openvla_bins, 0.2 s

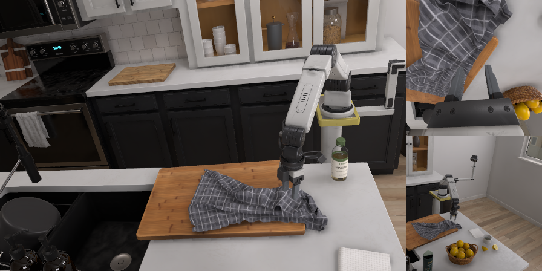R 267 170 1028, 7 89 46, 41 39 -82, 36. Camera 819, -16 -86 -49

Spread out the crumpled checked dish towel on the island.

130 131 127 124 103 115 134
